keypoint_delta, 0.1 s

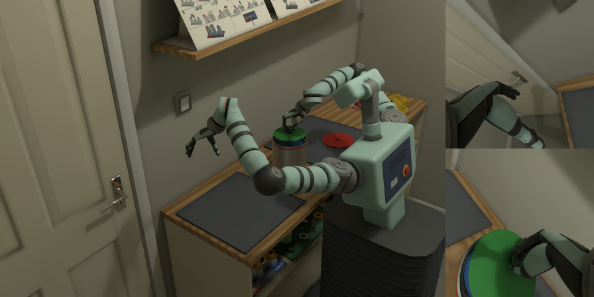R 237 940 1744, 1 100 0, -81 0 58, 8, tips 13 28 104, 21 49 105, 5 48 105. L -117 803 1357, 0 100 0, 100 0 -9, 81, tips 13 10 103, 18 -89 104, 3 -90 105. Base. Camera 1168, -3 50 86, 100 6 0

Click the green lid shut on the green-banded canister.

R498506496493501504505501494t501513496i498493498m499493497 L500500501501500499501500499 B500500500
